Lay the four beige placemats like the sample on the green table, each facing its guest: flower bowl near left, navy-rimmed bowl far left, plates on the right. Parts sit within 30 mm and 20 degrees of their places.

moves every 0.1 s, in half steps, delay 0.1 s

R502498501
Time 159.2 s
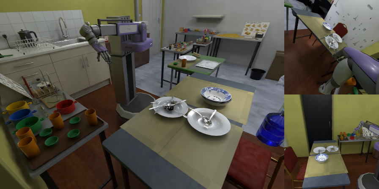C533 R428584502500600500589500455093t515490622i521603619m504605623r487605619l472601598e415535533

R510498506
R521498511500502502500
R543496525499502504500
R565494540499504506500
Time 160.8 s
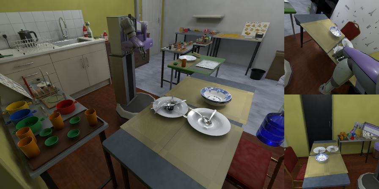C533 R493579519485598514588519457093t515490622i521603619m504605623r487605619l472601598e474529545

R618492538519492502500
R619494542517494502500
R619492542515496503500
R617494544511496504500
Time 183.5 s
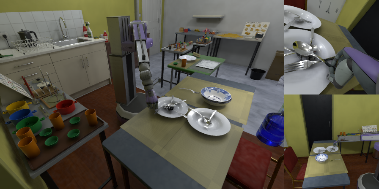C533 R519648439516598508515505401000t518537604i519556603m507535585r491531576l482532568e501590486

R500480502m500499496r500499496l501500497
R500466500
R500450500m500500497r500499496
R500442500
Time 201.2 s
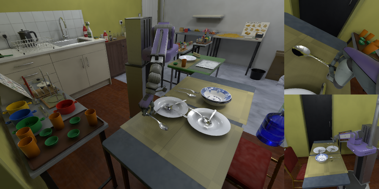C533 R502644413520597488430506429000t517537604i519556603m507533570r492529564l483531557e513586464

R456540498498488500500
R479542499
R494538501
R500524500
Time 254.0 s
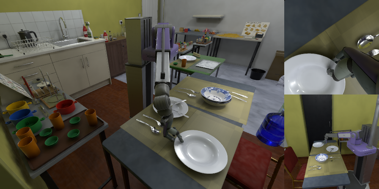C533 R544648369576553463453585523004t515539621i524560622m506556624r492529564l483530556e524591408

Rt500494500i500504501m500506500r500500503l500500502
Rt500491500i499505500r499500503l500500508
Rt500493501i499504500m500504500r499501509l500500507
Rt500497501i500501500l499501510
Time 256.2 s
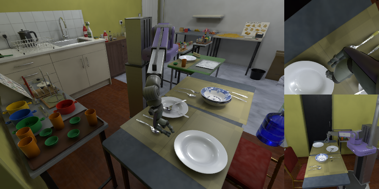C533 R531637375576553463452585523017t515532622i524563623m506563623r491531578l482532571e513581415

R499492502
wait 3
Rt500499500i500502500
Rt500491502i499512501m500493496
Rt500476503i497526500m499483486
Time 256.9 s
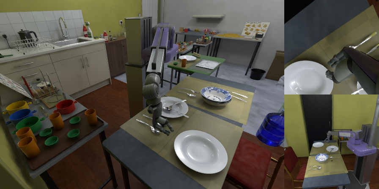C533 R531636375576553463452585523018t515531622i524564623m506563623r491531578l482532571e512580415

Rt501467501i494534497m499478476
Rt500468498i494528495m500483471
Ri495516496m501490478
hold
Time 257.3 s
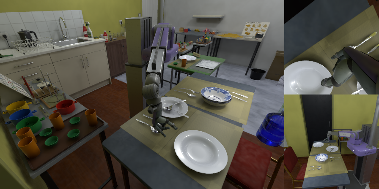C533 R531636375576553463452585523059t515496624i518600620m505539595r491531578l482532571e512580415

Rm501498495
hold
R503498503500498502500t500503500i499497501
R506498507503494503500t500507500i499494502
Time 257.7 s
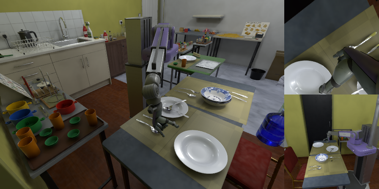C533 R531636375576553463452585523064t515491622i516603619m506536587r491531578l482532571e512580415

R512496516504488509500t501510500i500491503
R516496525506482515500t500510499i500490502
R522496534505476521500t500509497i500490496
R526496539506472523500t500510490i500490491
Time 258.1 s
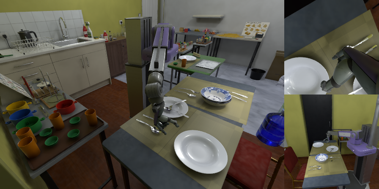C533 R533636380574561473442579520045t515503621i515590621m506536587r491531578l482532571e518578416

R531496542506468525500t500510487i500490486
R531496542505468528500t501510488i501490488
R531496542503466528500t501509492i501490492
R531496544501468529500t502509495i502490497
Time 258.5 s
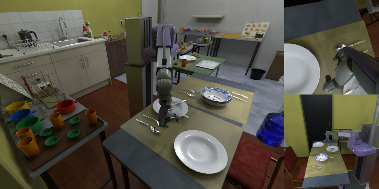C533 R538636387567573489428568510028t516515608i516579607m506536587r491531578l482532571e526576418

R531496544501468529500t501510497i501491499
R532496546498468527500t501511498i501495500
R533496545496466528500t500504499i500495500
R532496546494468528500i500496499
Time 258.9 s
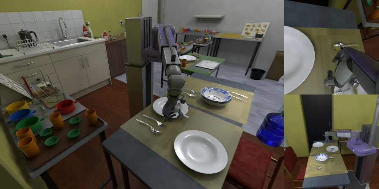C533 R544636398551586503415551489010t517528604i517569606m506536587r491531578l482532571e542574427

R533498545494468528500t500499500
R532498546492468527500t500502500
R532498548490468525500t500500499i500499500
R532498548490468525500t501503498i501495498m500499498r500499498l501500499
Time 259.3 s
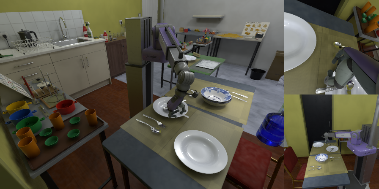C533 R550636407533594508412534468008t517528604i518566605m507536587r491531578l482532571e554574440

R532498548487468524500t500501500i500499500m499500500r500500499l500501500
R532498548487468524500t500501500i500499500
R530498546485468522500t500501501i500502501m500501501
R529498543486472520500i500502501l501500501
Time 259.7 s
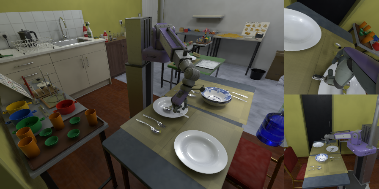C533 R556636416515599505417516446006t517529604i518564604m506536587r491531578l481533570e564576455

R522498534487478515500
R514500523492486510500
R507500513495492505500
R504500507498496500500
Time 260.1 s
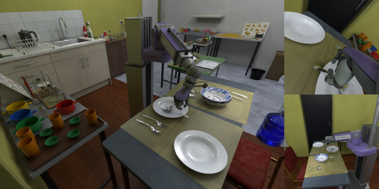C533 R558636420507600500423506437006t518530604i518566605m506537587r491532578l482532570e567577463

hold
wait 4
R498500500
hold
hold
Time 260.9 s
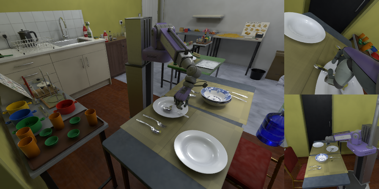C533 R559636421507600500423505436006t518530604i518566605m506537587r491532578l482532570e567577465

R500500500
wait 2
R503506497500496500500
R508516492500492500500
R515532486500488500500
R519542483500486500500
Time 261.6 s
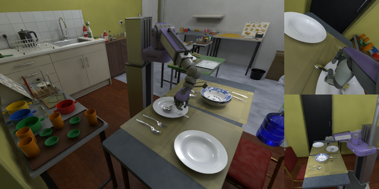C533 R560638420507600500426505433006t518530604i518566605m506537587r491532578l482532570e568580464

R517544486500488500500
R512540491500492500500
R505528495498496500500
R500518500
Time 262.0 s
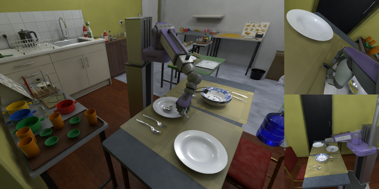C533 R562646417507600501430505429006t518530604i518566605m506537587r491532578l482532570e569585462

hold
hold
R500498500
Rt500503500i500496499
Rt500505500i500495499
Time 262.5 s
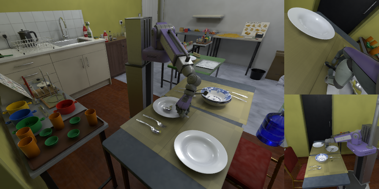C533 R562648417507600500431505428006t518530604i518566605m506537587r491532578l482532570e569588462

hold
Ri501495499
Ri501495499
Rt500502500
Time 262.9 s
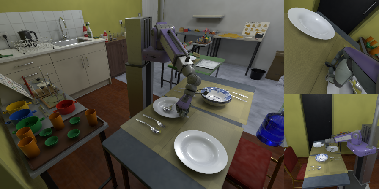C533 R562648417507600500431505428000t518535604i519560604m506537587r491532578l482532570e569588462

Rt500503500i501496499
Rt500500499i500499499
Rt500502497i500496497m500499498r500499497l501500498
Rm500498496r500499496l501499497
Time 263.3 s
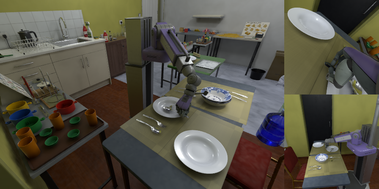C533 R562648417507600500431505428000t518535604i519557603m506537587r491532578l482532570e569588462

R500498500t500504498i501496498m500498496l501499496
R500494500m500498496r500499496l501499496
R500486500m500499496r500499496
R500474500i501495498m500499496r500499496l501500498
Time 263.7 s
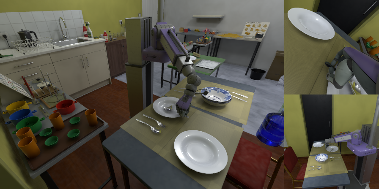C533 R562648417507600500431505428000t518536604i519557604m506534582r491530574l482531565e569587462

R500460500
R500448502
R500448502
R500460502
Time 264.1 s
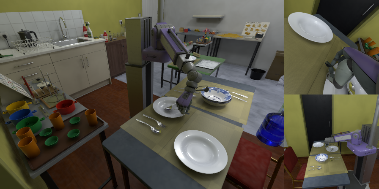C533 R563640417507600500431505428000t518536604i520557604m506534579r491530572l482531564e569579463

R500474500
hold
hold
hold
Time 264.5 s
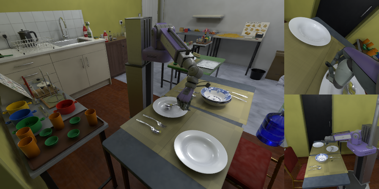C533 R563635417507600500431505428000t518536604i520557604m506534579r491530572l482531564e569577463

R509500494502500501500
R523502486503498503500
R546506470505498505500
R564510458506498507500
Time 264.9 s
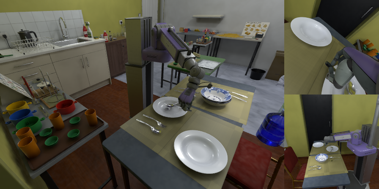C533 R567636414505600502431505428000t518536604i520557604m506534579r491530572l482531564e573577459

R584512445508498508500
R597514440509496510500
R604516434511496510500
R604518434511496510500
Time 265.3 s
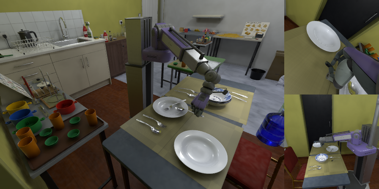C533 R584639403498600508432505427000t518536604i520557604m506534579r491530572l482531564e592581444

R602516435511498510500
R600516437509496510500
R593522441508496508500
R579530450506498509500
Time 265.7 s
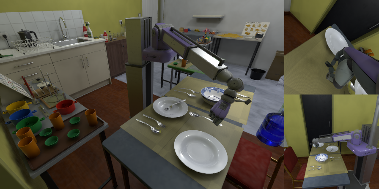C533 R602642391492599514433505426000t518536604i520557604m506534579r491530572l482531564e608584431

R559538463505498505500
R538544477503498503500
R518542490
R505536497
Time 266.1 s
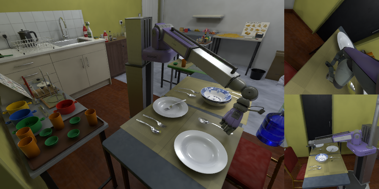C533 R613651384488598517434505425000t518536604i520557604m506534579r491530572l482531564e622593420

R500524500500500500500
R499512502t500503498i500496498
R499504502t500501499i500499499
Rt500499500i500501500r500500501
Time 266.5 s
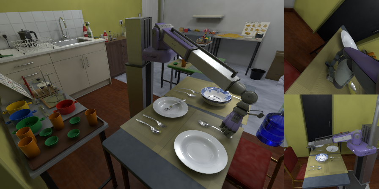C533 R613655384488598517434505425000t518536605i519557604m506534579r491530572l482531564e622596420

Rr500500501
Rt500498500r500500499
Rt500498500i500502501r500500499
Rt500496501i499505501m500501503r500501502l500500502
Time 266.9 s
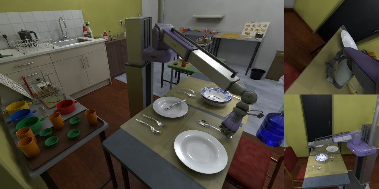C533 R613655384488598517434505425000t518535604i519558604m506534579r491530572l483531564e622596420

Rt500495500i499507501m500502506r500501503l500500504
Rt500497499m500502506r500501503l500500504
Rm500501503r500501503l500501504
Rm500501503
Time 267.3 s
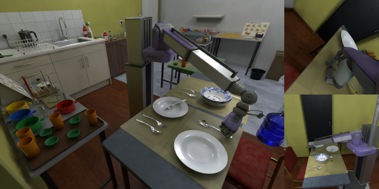C533 R613655384488598517434505425005t518530604i519565605m507536585r492531576l482531568e622596420

Rr500500502l500501502
Rl500501502
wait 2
R500488500
R500478500
R498462500
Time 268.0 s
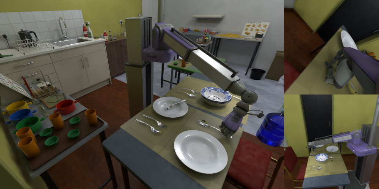C533 R613654384488598517434505425005t518530604i518565605m507536587r492531578l482532570e622595420

R499454502
R499456502
R500468502
R500482500
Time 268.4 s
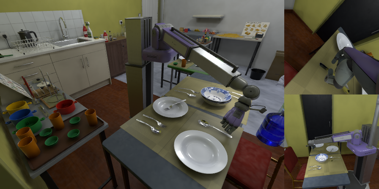C533 R613647384488598517434505425005t518530604i518565605m507536587r492531578l482532570e622589420

hold
hold
hold
B497501500
B486503500
